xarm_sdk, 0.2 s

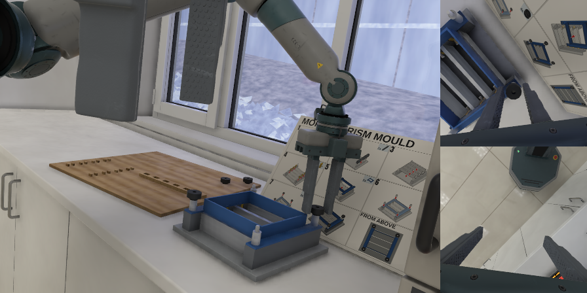R 496 -164 347, 0 0 -100, 0 100 0, 128. L 642 457 99, 0 0 -100, 90 43 0, 40. Base. Camera 575 -384 361, -19 96 -19, 97 21 13
right.set_servo_cartesian([495.9, -164.0, 346.9, -179.9, -0.1, 180.0])
right.set_gripper_position(850)
left.set_servo_cartesian([642.4, 456.7, 99.1, 179.8, 0.0, 115.7])
left.set_gripper_position(263)
base.move(0.0, 0.0, 0.0)

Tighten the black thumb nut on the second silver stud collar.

right.set_servo_cartesian([495.8, -164.2, 346.9, -180.0, -0.1, 180.0])
left.set_servo_cartesian([642.9, 456.7, 98.8, 179.8, -0.1, 115.6])
left.set_gripper_position(0)
